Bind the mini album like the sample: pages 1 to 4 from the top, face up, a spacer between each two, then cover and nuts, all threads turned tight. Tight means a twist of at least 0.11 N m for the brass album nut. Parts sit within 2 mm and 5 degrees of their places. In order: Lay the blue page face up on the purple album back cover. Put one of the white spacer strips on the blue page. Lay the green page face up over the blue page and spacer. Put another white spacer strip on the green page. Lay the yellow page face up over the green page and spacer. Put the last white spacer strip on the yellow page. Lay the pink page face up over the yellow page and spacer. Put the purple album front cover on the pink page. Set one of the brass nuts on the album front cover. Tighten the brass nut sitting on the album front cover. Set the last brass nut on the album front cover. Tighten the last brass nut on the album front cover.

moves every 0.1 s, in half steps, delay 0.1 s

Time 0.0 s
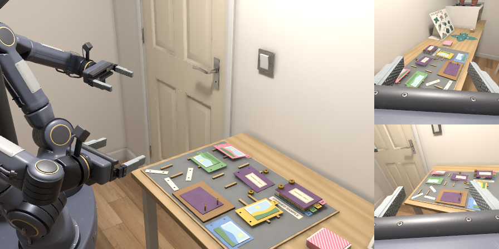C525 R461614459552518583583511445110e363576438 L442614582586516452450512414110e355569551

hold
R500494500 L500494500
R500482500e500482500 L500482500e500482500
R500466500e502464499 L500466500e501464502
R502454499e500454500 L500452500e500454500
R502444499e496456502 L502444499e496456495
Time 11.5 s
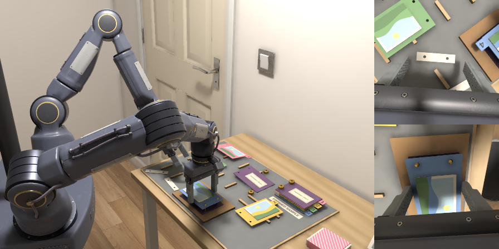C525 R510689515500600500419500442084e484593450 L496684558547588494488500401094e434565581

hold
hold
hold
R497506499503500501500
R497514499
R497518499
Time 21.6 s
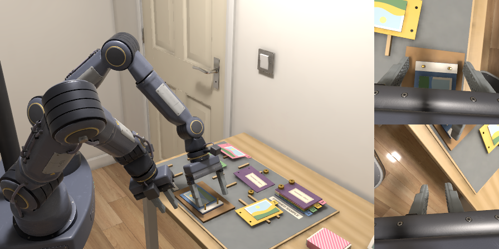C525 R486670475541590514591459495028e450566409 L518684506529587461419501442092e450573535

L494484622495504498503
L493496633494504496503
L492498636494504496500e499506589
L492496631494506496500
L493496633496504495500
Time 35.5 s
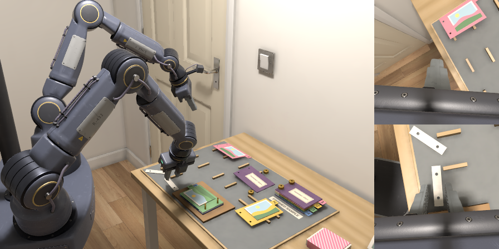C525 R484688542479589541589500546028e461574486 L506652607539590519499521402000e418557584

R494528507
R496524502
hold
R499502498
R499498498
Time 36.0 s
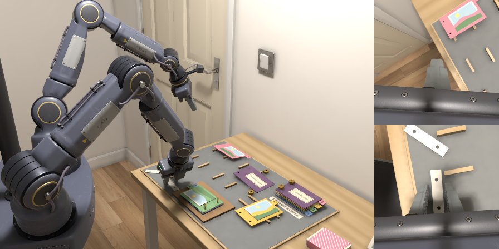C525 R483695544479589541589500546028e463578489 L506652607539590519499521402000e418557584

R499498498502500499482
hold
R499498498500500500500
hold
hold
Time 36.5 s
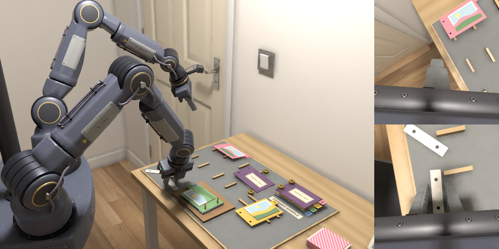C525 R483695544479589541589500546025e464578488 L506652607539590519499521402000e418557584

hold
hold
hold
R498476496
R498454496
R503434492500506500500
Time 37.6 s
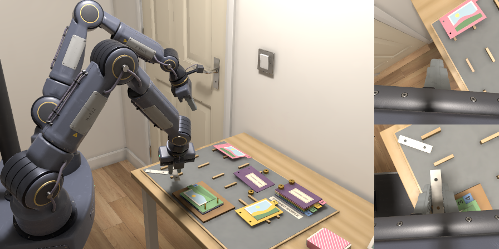C525 R488680537493589545599500515018e456566481 L506652607539590519499521402000e418557584

R541496435500574500500
R541496435500574500500
R541496435499572498500
R540496433499572498500
R536498439500572500500
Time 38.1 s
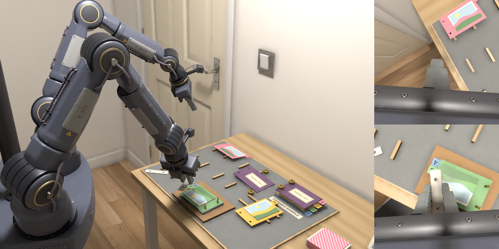C525 R500679519525589539584500445018e451559474 L506652607539590519499521402000e418557584

R532502446500570500500
R523512459498546501500
R514520469498522501500
R507516481499508498500
hold
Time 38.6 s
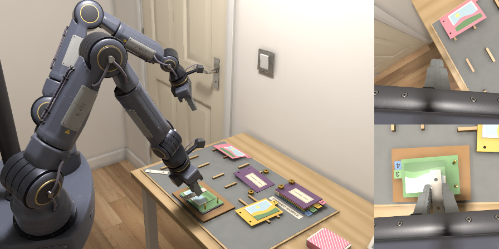C525 R506681509537589527559500419018e450560476 L506652607539590519499521402000e418557584

hold
hold
R516500497
R536502492502500499500
R549504491
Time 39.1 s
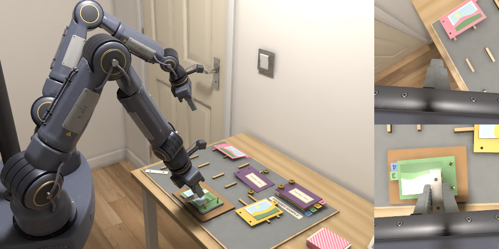C525 R508682508538589527559499419018e453561474 L506652607539590519499521402000e418557584

R549506491502500499500
R539508493
R525514493501500497500
R512518497
R503520497
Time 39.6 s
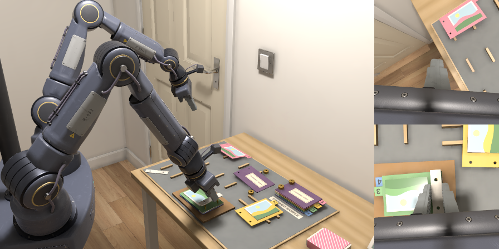C525 R518685507538588528559500419018e458565476 L506652607539590519499521402000e418557584

R500514500
hold
R497500499
hold
R498502496
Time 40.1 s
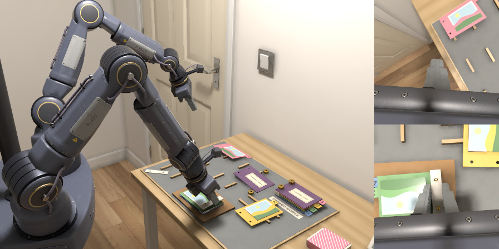C525 R519687507539588528559500419018e462567472 L506652607539590519499521402000e418557584

R499502498
hold
R498500501
hold
hold
hold
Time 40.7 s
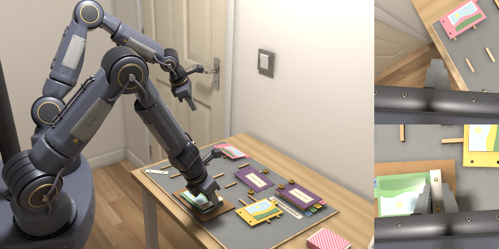C525 R519688507539588528559500419018e463568472 L506652607539590519499521402000e418557584

R497508499499500503500
R497512497498500505510
R498510496497500503505
hold
hold
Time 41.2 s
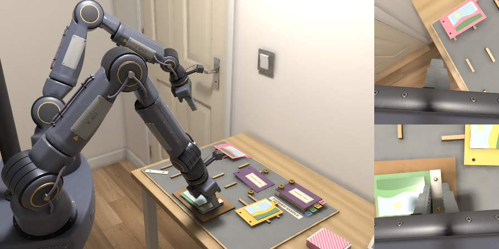C525 R519690507536589526559500419027e462569477 L506652607539590519499521402000e418557584

hold
hold
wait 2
R497474499
R505450496500500500540
R534442478501504497540
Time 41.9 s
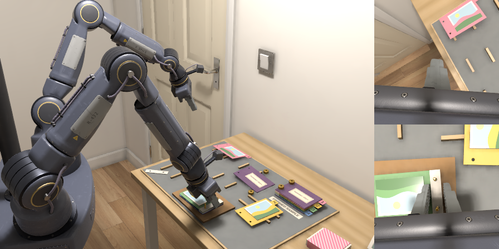C525 R519689507536589526558500419023e460568478 L506652607538590519499521402000e418557584

R569456453503510497540
R593476439504514494540
R597498442504516494540
R573516462503510497540
R543522483501504497540
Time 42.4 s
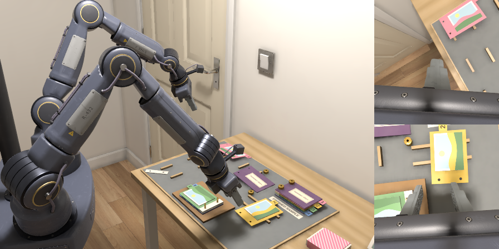C525 R538680495542587525550500413061e462571480 L506652607538590519499521402000e418557584

R518516496
hold
hold
hold
hold
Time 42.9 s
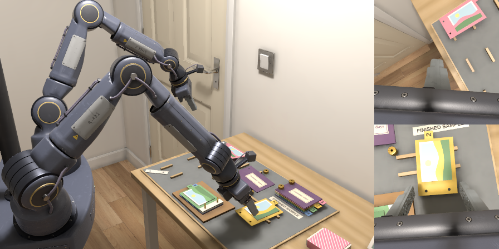C525 R542683494543587524550500413084e465574480 L506652607539590519499521402000e418557584

hold
R511514506
R523530511
R523536511
R515532509
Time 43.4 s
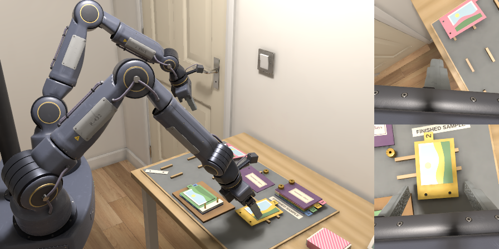C525 R546687496543587524550500413094e468579482 L506652607539590519499521402000e418557584

R506526504
R502522499
R499512498
R499504498
hold
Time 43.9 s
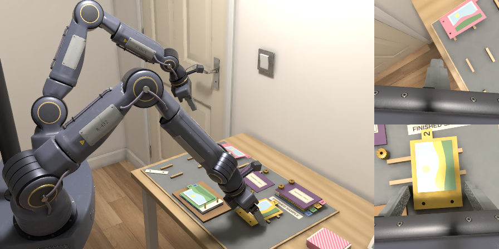C525 R547693497543587524550500413094e471582481 L506652607539590519499521402000e418557584

R497498499500500500481
hold
hold
hold
hold
hold
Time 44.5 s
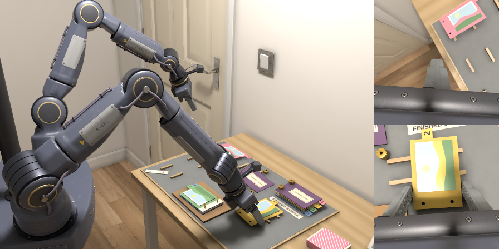C525 R547693497543587524550500413084e471582481 L506652607539590519499521402000e418557584

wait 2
R499478498
R497454499502498499500
R491438504502492499500
R480440509500482500500
R469458519500460500500
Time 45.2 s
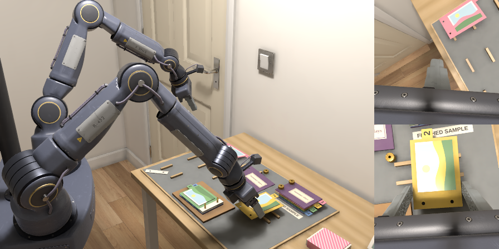C525 R546684498542587527553500415084e466576481 L506652607539590519499521402000e418557584

R460478523500440500500
R453492526500430500500
R447494529500426500500
R445496528500426500500
R446496527501428502500
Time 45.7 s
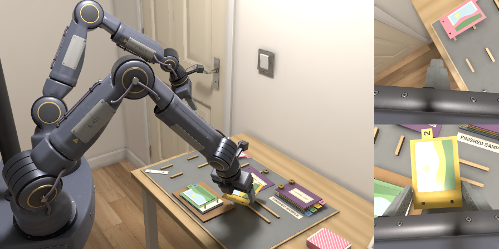C525 R536680504524587543587500451084e467572472 L506652607538590519499521402000e418557584

R444496526501426502500
R445496523500428500500
R445496523500426500500
R448498522500428500500
R453500517501428502500
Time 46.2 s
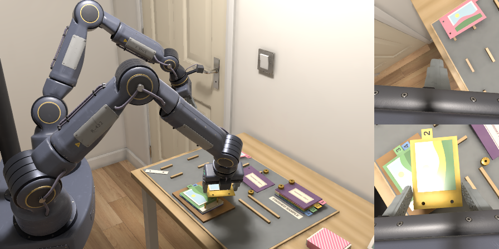C525 R522679511493587549599500515084e470575470 L506652607539590519499521402000e418557584

R459504512501434502500e512528525
R467512509500456500500e504522533
R474518510500480500500e499514527
R483514506e500508513
hold
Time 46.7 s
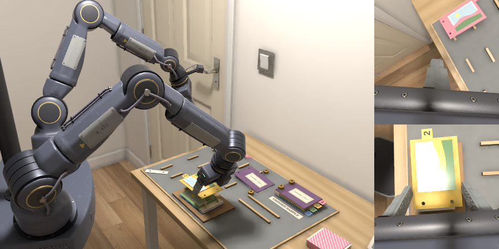C525 R512681514471587540581500559084e471580475 L506652607539590519499521402000e418557584

hold
hold
R504502485
R508508474
R506512475
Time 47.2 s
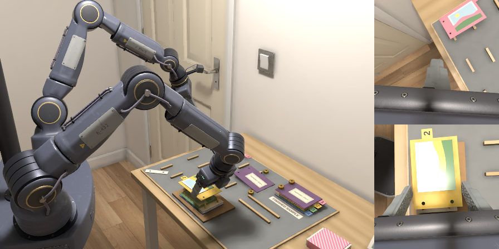C525 R512683513471587540581500559084e472580475 L506652607539590519499521402000e418557584

R500516487
R497518495
R499518498
R499512498
hold
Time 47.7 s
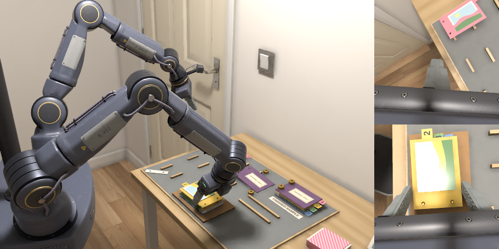C525 R513687511470587540581501559084e474583474 L506652607539590519499521402000e418557584

R497502499
hold
hold
R499500498
hold
hold
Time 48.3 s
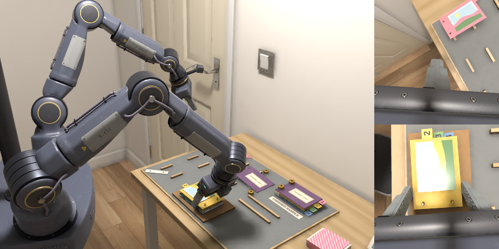C525 R513688511471587540581500559084e474583474 L506652607539590519499521402000e418557584

R498500501
hold
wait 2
R498504496
R498508496502498499510
R498508496502498499508
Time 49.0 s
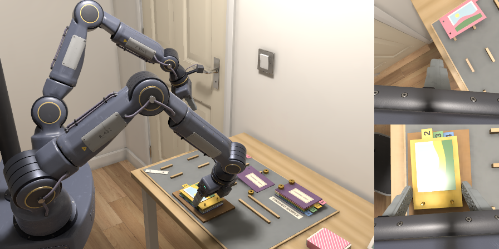C525 R513689511471587540581500559084e475584474 L506652607539590519499521402000e418557584

R499502498500500500500
hold
hold
R497498499
hold
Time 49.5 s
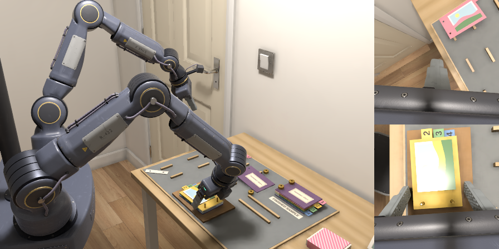C525 R513690511470587540581500559092e475585474 L506652607539590519499521402000e418557584

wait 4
R499482498
R499462498
R499446498
R497440499
R497448499
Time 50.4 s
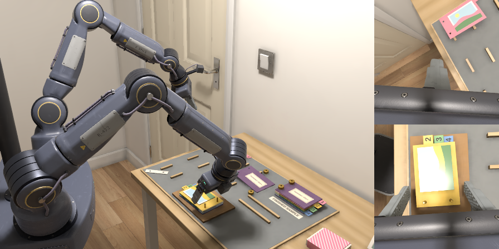C525 R513683511471587540581500559092e473580474 L506652607539590519499521402000e418557584

R497462499
R499482498
hold
hold
hold
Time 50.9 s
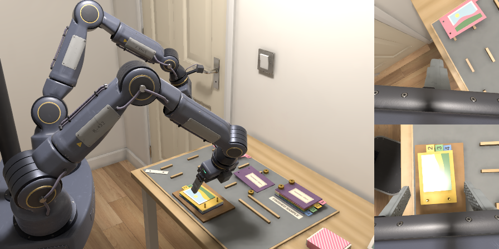C525 R513675511470587540581500559092e470576473 L506652607539590519499521402000e418557584

B500500503
B502499510
R497498499 B504498521
B506497533
B507496544
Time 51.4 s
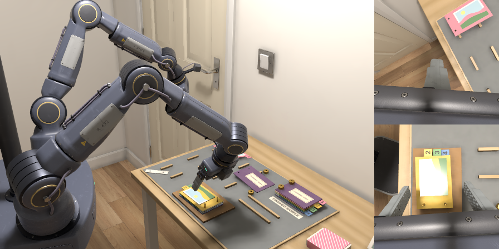C525 R513675516469587539578500563092e471576475 L503652612538590521503521402000e416557585

B508495554
B510494562
B511493569
B512493576
B513493579
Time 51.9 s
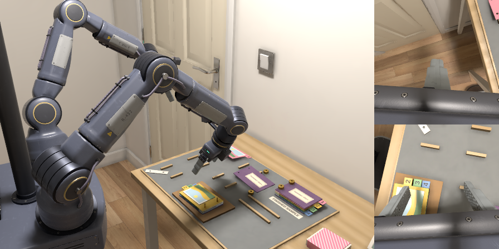C525 R511675546460587530560500580092e480576497 L477652636531590530527521406000e399557589

B514493581
B514493581
B513493579
B512493577
B511494571
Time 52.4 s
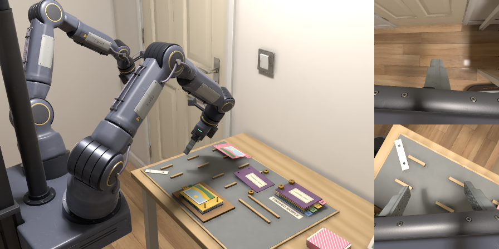C525 R499675579453587517535500594092e483576523 L440652656522590537553521418000e379557588

B511494565
L499498498 B510495558
B508496548
B506497538
B504497527
